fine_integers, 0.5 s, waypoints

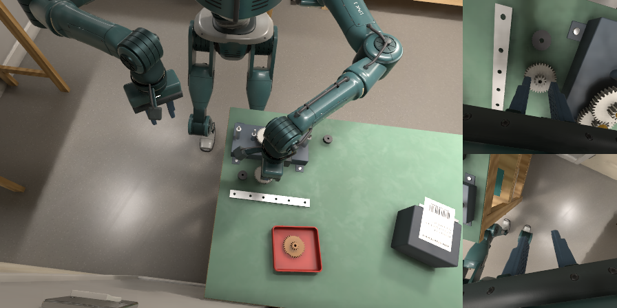R 460 -172 161, 1 0 -100, 48 -88 1, 37. L 544 106 39, 0 0 -100, -100 8 0, 29. Base. Camera 820 -14 735, -42 3 -91, -3 100 5
46009,-17185,16145,30389,7735,132,3698,54449,10587,3882,-21304,23087,1,2894,0,0,0

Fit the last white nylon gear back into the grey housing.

46052,-17067,16171,30393,7734,129,3698,54442,10484,2249,-21267,23031,-22,994,-3,-17,-5
